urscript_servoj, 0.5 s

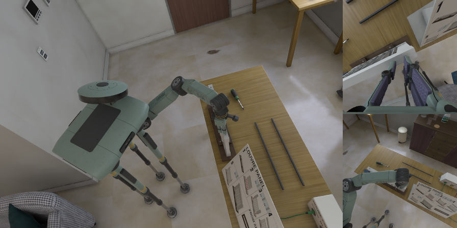R joints 39 116 77 72 68 109 -38, 321 -541 1084, 0 1 -100, -99 -16 0, 19. Torso joints 617. Base. Camera -238 -848 2170, 40 47 -79, 47 -84 -26
servoj([0.6881, 2.0235, 1.3477, 1.2566, 1.1829, 1.9061, -0.6572])
rq_move(215)
set_torso([0.617])
set_base([0.000, 0.000, 0.0000])

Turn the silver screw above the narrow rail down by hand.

servoj([0.3729, 2.0748, 1.3084, 1.4125, 1.0884, 1.8743, -1.2700])
set_base([0.000, 0.000, -0.0001])
